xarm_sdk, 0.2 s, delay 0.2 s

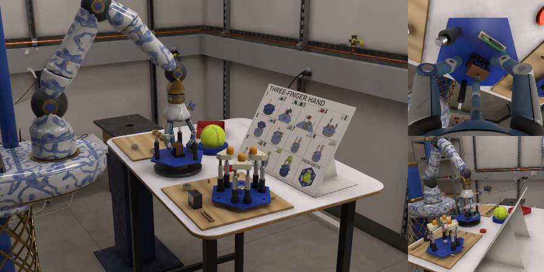R 461 -73 94, -1 -1 -100, -1 -100 1, 60, tips 0 -38 146, 33 19 147, -32 19 146. Base. Camera -172 -1566 650, 42 85 -31, 89 -45 -1
arm.set_servo_cartesian([461.1, -73.2, 94.3, 179.6, 0.7, -0.5])
arm.set_gripper_position(358)
arm.move_thumb(0.0, -37.9, 146.4)
arm.move_index(33.2, 18.9, 146.6)
arm.move_middle(-32.5, 19.0, 146.3)
base.move(0.0, 0.0, 0.0)

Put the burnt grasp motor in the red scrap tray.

arm.set_servo_cartesian([461.2, -73.2, 94.7, 179.6, 0.5, -0.5])
arm.set_gripper_position(229)
arm.move_thumb(0.0, -25.9, 146.4)
arm.move_index(22.8, 13.2, 146.6)
arm.move_middle(-22.7, 12.8, 146.3)
base.move(-0.1, 0.1, 0.0)
